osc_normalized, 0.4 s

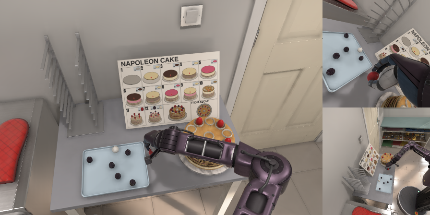R 516 -36 929, 0 1 -100, 83 56 0, 21, tips 13 22 105, 20 56 105, 5 56 105, -8 35 51, -18 33 47. Base. Camera 43 -89 1721, 65 3 -76, 3 -100 -1

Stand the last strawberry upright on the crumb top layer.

[0.269, -0.526, 0.097, 0.000, 0.000, 0.000, 0.84, 0.000, 0.000, 0.000, 0.000, 0.000, 0.000, 0.000, 0.000, 0.000, 0.000, 0.000, 0.000, 0.000, 0.000, 0.000, 0.000, 0.000, 0.000]
